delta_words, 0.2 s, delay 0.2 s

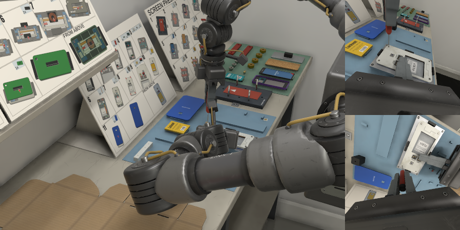R 133 719 1384, 0 100 0, 21 0 -98, 14. L 166 789 1316, 21 42 88, 97 0 -23, 0. Base. Camera 823, 2 49 87, 100 -4 0

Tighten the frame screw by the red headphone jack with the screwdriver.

R left 1 up 1 away 1 ccw 50 close 14 L left 1 down 6 near 1 tipnear 1 open 1
